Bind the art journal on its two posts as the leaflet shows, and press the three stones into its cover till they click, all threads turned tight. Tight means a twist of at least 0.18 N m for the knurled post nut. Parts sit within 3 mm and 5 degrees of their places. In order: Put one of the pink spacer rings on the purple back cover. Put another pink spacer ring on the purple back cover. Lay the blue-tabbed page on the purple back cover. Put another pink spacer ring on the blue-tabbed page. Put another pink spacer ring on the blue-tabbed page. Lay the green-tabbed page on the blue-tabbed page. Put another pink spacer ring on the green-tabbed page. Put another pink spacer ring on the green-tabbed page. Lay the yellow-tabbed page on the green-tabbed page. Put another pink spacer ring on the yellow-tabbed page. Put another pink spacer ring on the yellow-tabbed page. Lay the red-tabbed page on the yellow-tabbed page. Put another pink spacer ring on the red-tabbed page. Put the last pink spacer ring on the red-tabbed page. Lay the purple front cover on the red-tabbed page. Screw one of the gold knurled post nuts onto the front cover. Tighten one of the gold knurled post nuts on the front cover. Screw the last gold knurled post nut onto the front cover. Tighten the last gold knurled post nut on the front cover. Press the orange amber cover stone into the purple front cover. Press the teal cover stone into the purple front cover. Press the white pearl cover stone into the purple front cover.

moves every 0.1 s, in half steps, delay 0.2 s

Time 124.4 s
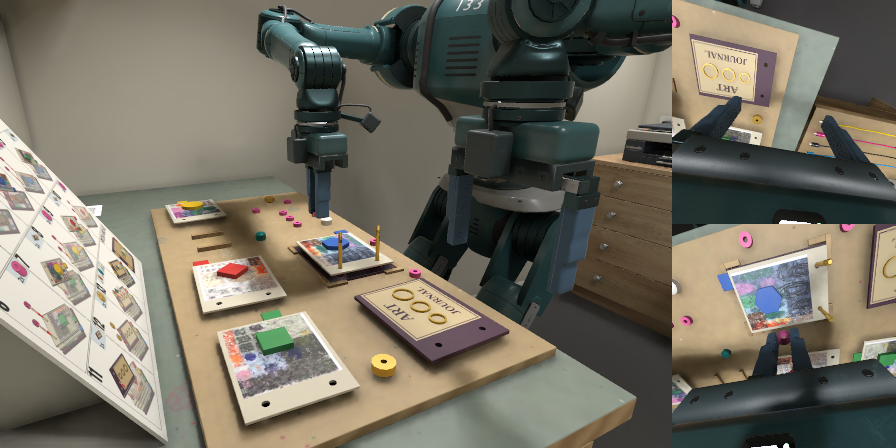C520 R495553405500600500544500410017e473480476 L540544337500600500544500410110e614485336

R524486459
R511494479
R503498494
R500500500
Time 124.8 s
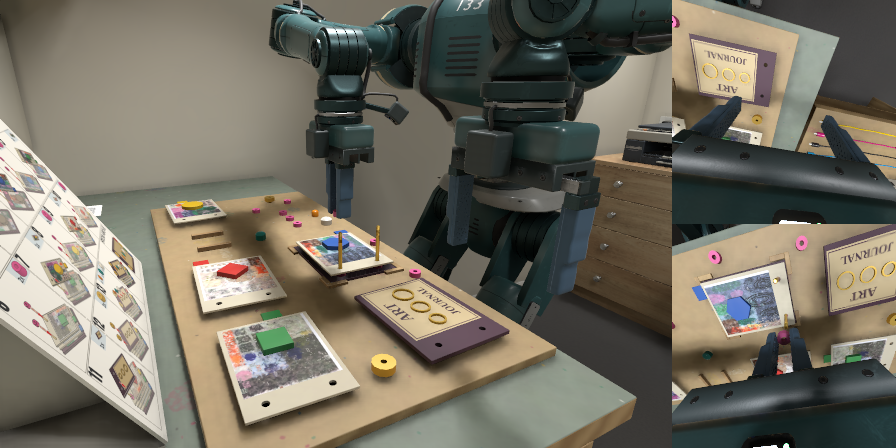C520 R502550393500600500544500410017e481480464 L540544337500600500544500410110e614485336

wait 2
R500512500
R500524500
R500526500
R498522500
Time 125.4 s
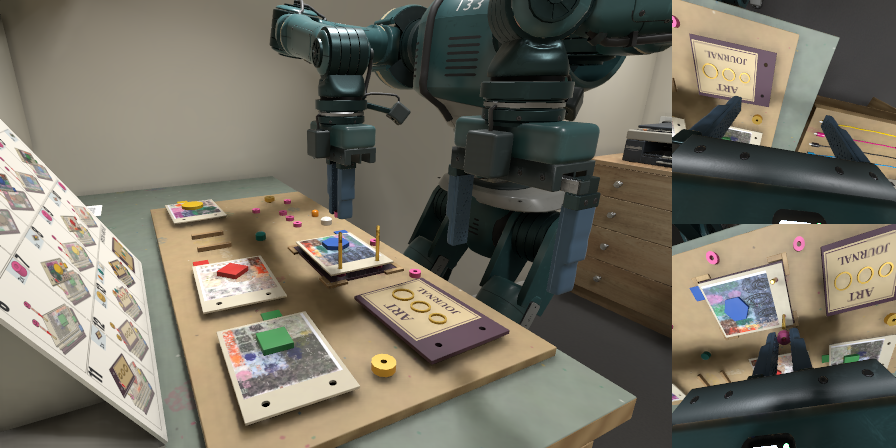C520 R502550393500600500544500410017e482480463 L540544337500600500544500410110e614485336

R498518500
R500516500
R502522500
R500532500
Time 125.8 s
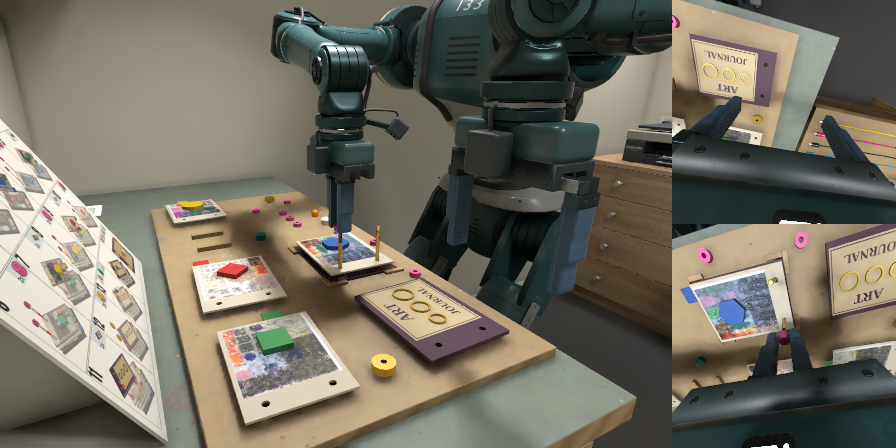C520 R502555393500600500544500410017e482483463 L540544337500600500544500410110e614485336

R500544500
R500550500
R500548500
R500542500
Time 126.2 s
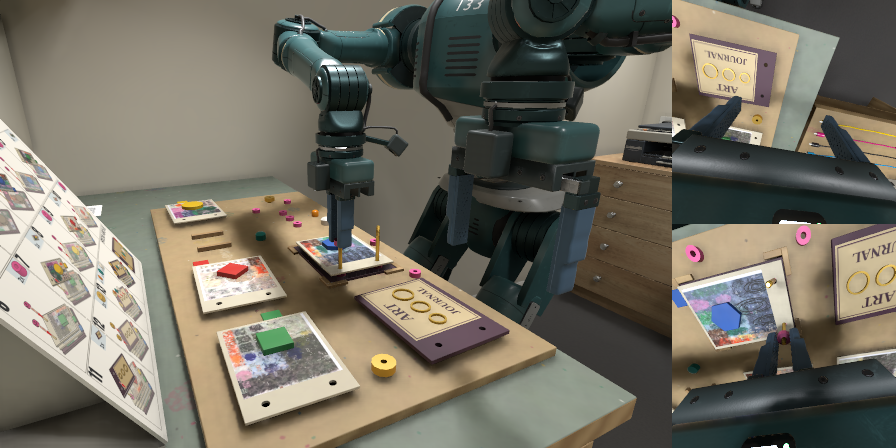C520 R502562393500600500544500410017e482487462 L540544337500600500544500410110e614485336

R500522500
R500508500
hold
hold
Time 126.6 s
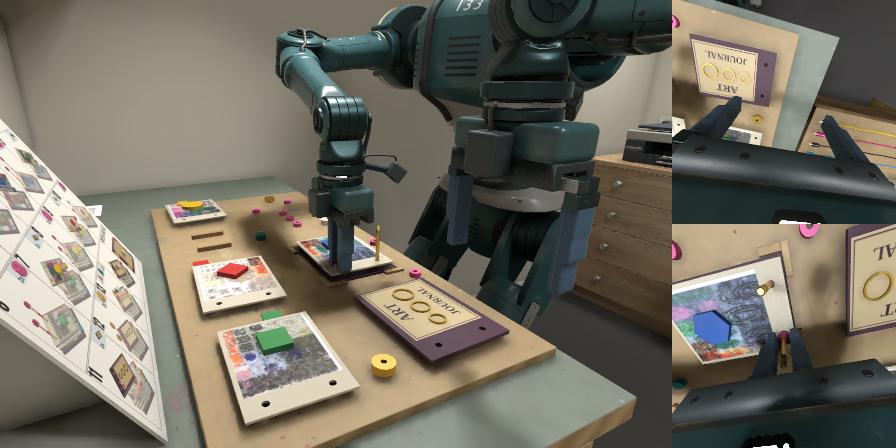C520 R502571393500600500544500410017e483492462 L540544337500600500544500410110e614485336

R500502500500500498513
hold
hold
hold
R500490502
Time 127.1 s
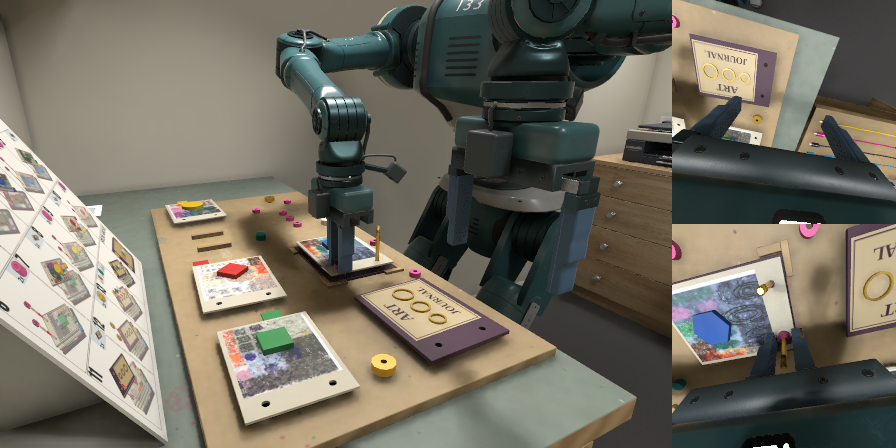C520 R502571393500600500544500410026e483492462 L540544337500600500544500410110e614485336

R500470502
R498446500
R498426498
R497416508
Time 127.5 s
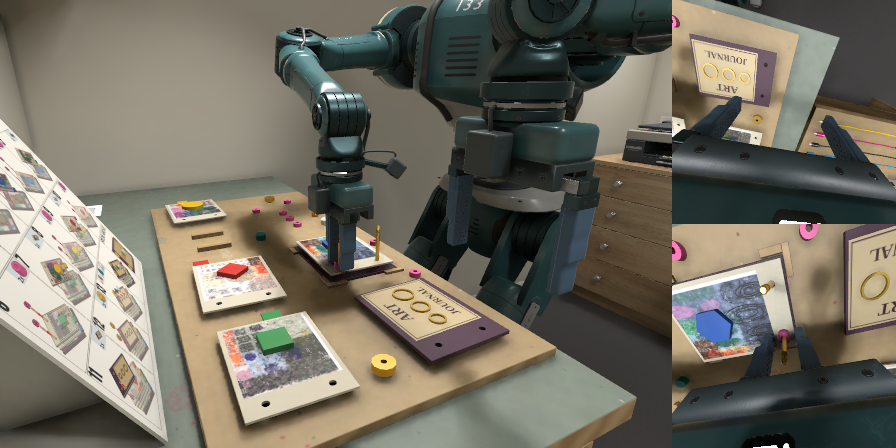C520 R502568393500600500544500410030e483490462 L540544337500600500544500410110e614485336

R493414523
R485442548
R475488575
R467522592e455490578
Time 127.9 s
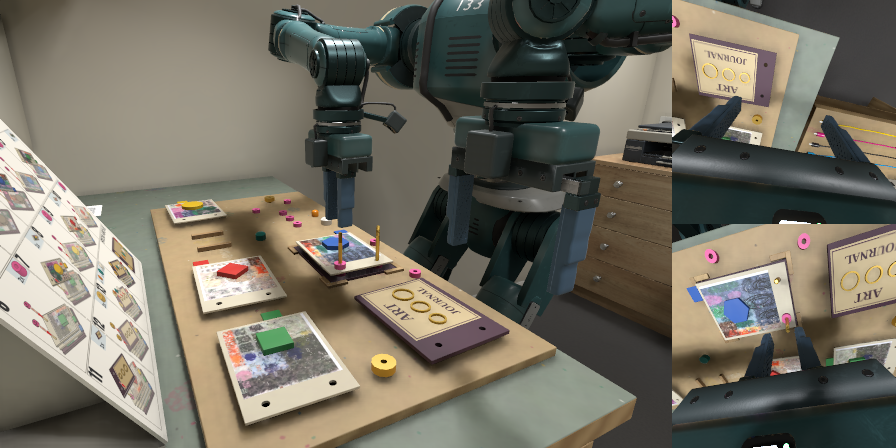C520 R501551395500600500544500410030e480480466 L540544337500600500544500410110e614485336

R465534594e461496579
R467536594502500500500e464506584
R469536595e470508583
R469534593e476508584
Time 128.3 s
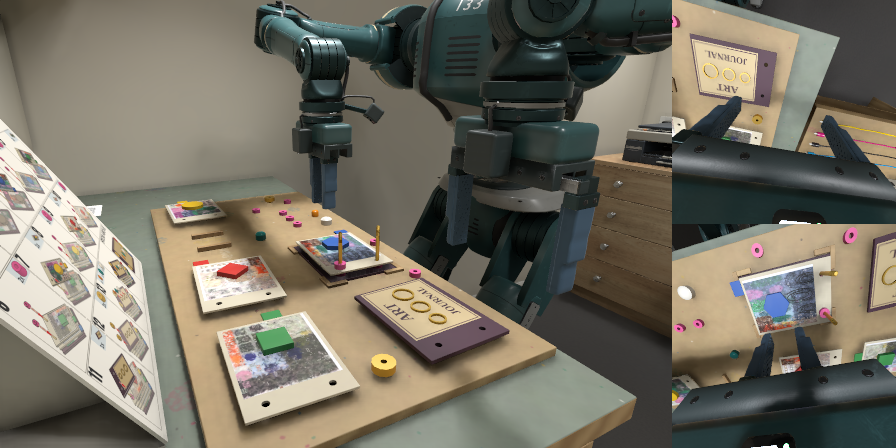C520 R495552414501600500544499410030e470477482 L540544337500600500544500410110e614485336

R467534594
R467536594
R469536595
R473530581
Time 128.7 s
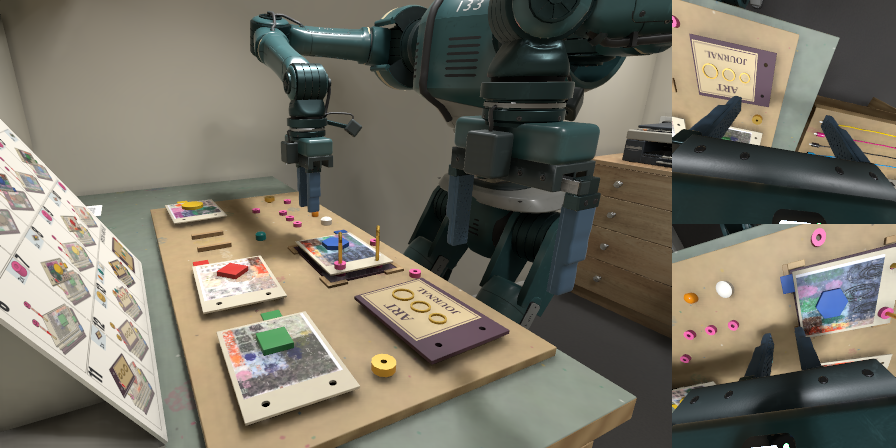C520 R488560435501600500544500410030e465480501 L540544337500600500544500410110e615485336

R480522560
R487514539
hold
R499502504
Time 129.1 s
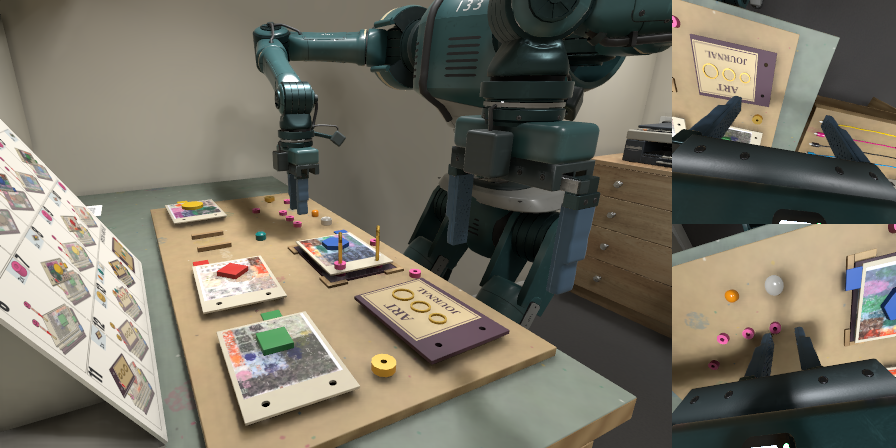C520 R482566452501600500544500410030e464482518 L540544337500600500544500410110e614485336

hold
hold
R498516500500500502500
R498530500
